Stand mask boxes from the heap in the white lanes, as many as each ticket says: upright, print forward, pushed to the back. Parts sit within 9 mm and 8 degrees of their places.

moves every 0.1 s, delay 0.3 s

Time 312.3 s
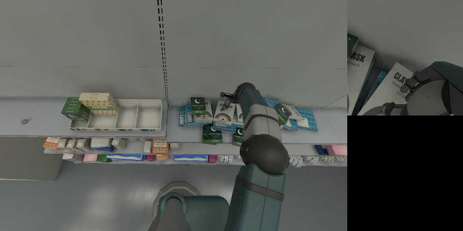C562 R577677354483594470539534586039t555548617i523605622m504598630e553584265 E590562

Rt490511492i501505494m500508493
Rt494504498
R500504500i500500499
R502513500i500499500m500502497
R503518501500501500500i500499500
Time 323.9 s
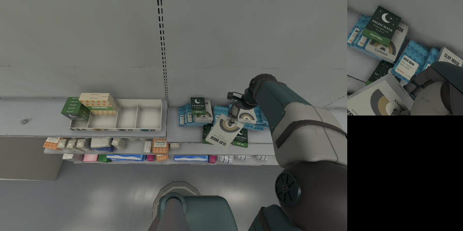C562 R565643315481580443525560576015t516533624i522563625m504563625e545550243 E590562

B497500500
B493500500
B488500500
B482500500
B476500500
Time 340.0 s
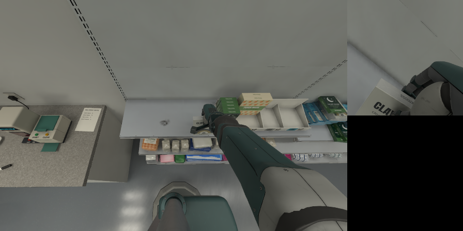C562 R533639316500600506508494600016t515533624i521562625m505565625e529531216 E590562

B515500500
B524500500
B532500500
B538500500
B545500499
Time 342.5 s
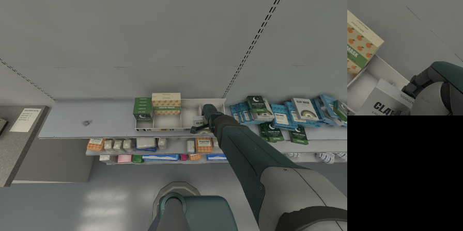C562 R533639316500600506508495600016t515533624i521562625m505565625e528532217 E590562

hold
hold
hold
hold
hold
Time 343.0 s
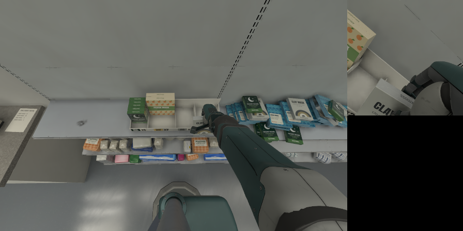C562 R533639316500600506508494600016t515533624i521562625m505565625e529532217 E590562

hold
Ri500483494m499494497
hold
hold
Ri499484495m500494498
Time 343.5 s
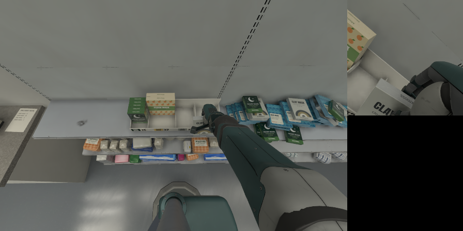C562 R533639316500600506508494600016t516533624i521562625m504565625e529532217 E590562

R496500506501500501500
R486501518504500503500
R478503529506501504500
R474504535506501505500
R474504536507501506500
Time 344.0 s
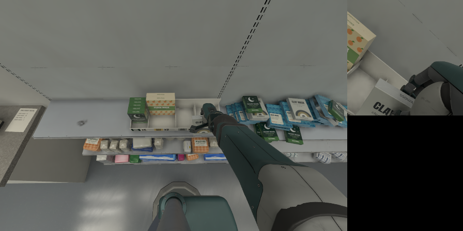C562 R530639320498600508509492599016t516533624i523562626m503565625e528533219 E590562

R475504536507502507500
R479503537507503507500
R490502541505506508500
R499501541503508509500
R504501535502508508500
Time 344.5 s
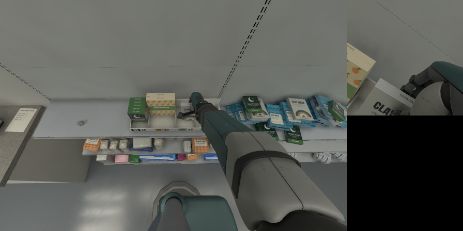C562 R517641340488597520513482597016t516533624i523562626m503565625e526540234 E590562

R505500524501506505500
R503499510
hold
R501499499501500500500
hold
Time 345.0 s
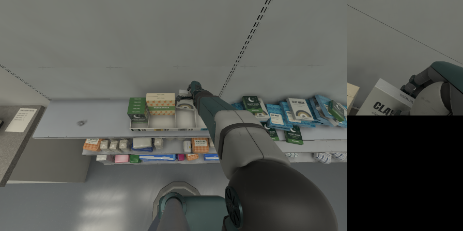C562 R517642356479595523526482595016t516533624i523563626m503565625e526546243 E590562

hold
R500507500502501501500
R500513500504501501500
R504511500503501501500
R507507500501501500500
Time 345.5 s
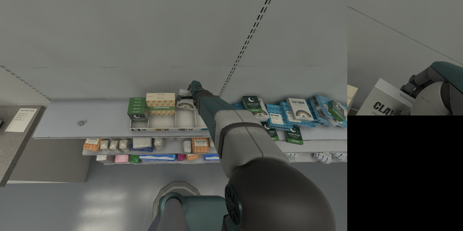C562 R518642356479595525526481595016t516533624i523563626m503565625e526547243 E590562

R504507501500500499500
R499510502499498498500
R494512505499496496500
R492514506500495495500t502524491i497483494
R492515507500494495500
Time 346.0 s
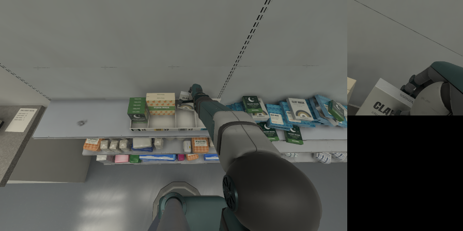C562 R519649357480594527526478594016t516533624i523563626m503565625e526550247 E590562

R492515507500495495500
R494512506500496497500
R496509504500497498500i500482493
R498504502
hold
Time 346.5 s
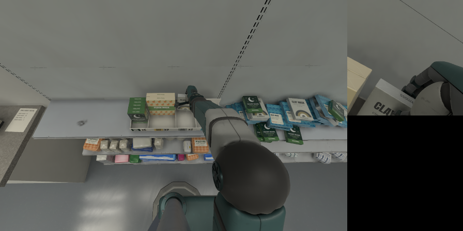C562 R515657360485596525515478596016t515533624i521563626m503565625e525556253 E590562

R500501500500500500500
hold
Rt503518493i498487495m500495498
Rt501506499i499496499m500498500
Rt500499500i500501500m500501500
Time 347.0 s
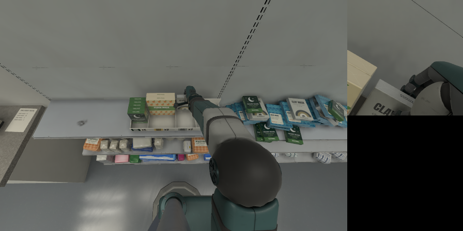C562 R515658361486596525514477596016t515533624i523562625m503565625e524557254 E590562

Rt500497500i501503500m500503500
Rt500495500i501505500m500505500
Rt501493500i500506500m500506500
Rt501495500i499503500m501502500
Rm501498500
hold
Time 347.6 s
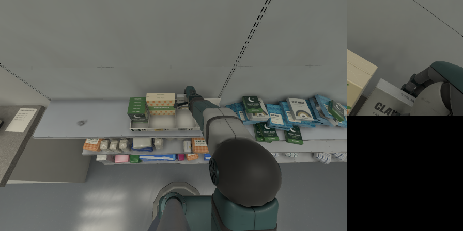C562 R515658361486596525514477596025t514528624i523567626m503570625e524557254 E590562

R500494500
R500488500i499500500
R500481500
R500478499
R501481491
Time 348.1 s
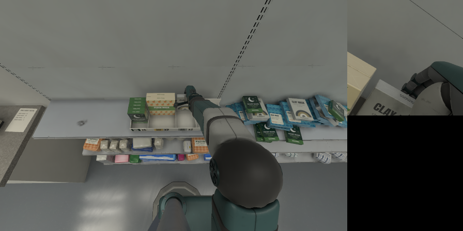C562 R515656361486596525514477596030t515525624i522569626m504569625e524556253 E590562

R502487479
R505488468499499498500
R508487460498498497500
R510486454498498496500
R512486450497498495500
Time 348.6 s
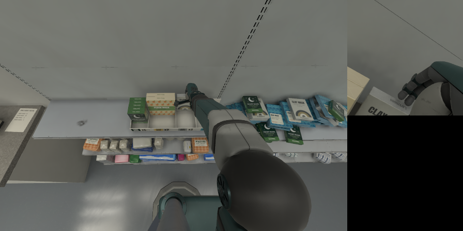C562 R516647355486596525514477596030t515525624i521569626m504569625e525550247 E590562

R512487448497498495500
R512487448497498495500
R513487449496498495500
R512487452496498495500
R511489457497498496500
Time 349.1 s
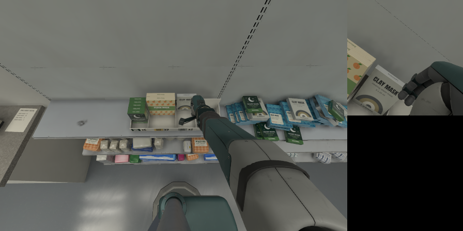C562 R522640329493598521508480598030t515525624i521569626m504569625e527536228 E590562

R509491465497499496500
R506495480
R502498494
hold
R500500501
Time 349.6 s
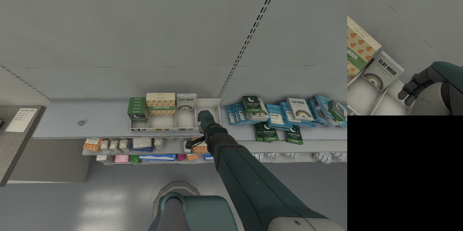C562 R528634307500599516504484599030t515525624i521569626m504569625e527528204 E590562

hold
hold
B501500500
B506500500
B512500501
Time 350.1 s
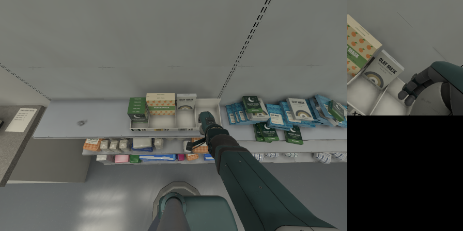C562 R528634306500599516504484599030t515525624i521569626m504569625e527528204 E590562

B519500501
B526500501
B532500501
B538500502
B543500502
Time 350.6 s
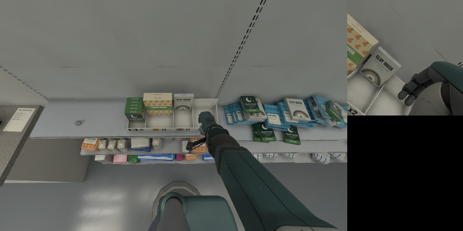C562 R528634306501599516504484599030t515525624i521569626m504569625e526528204 E590562

B548500502
B552500502
B557500503
B561500503
B565500503
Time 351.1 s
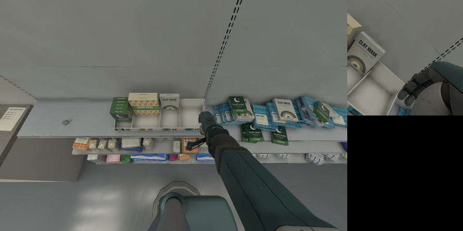C562 R528634306501599516504484599030t515525624i521569626m504569625e528528204 E590562

B567500503
B569500504
B571501504
B573501504
B573500502
